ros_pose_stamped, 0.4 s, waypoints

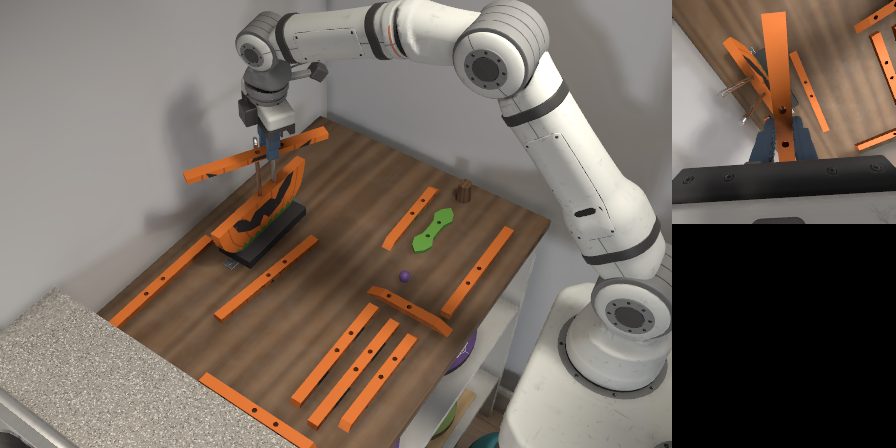R 691 -27 270, 7 -5 -100, -82 56 -8, 19. Base. Camera 106 820 1168, 32 -60 -73, -88 -48 0
pose: {position: {x: 0.6911, y: -0.0269, z: 0.2704}, orientation: {x: -0.467, y: 0.883, z: -0.037, w: 0.019}}
gripper: {position: 0.0188}
base: {forward: 0.0000, left: 0.0000, turn_left: 0.000}

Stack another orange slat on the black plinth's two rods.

pose: {position: {x: 0.7317, y: -0.0735, z: 0.2891}, orientation: {x: -0.661, y: 0.749, z: -0.039, w: 0.034}}
gripper: {position: 0.0090}
base: {forward: 0.0001, left: 0.0000, turn_left: 0.000}
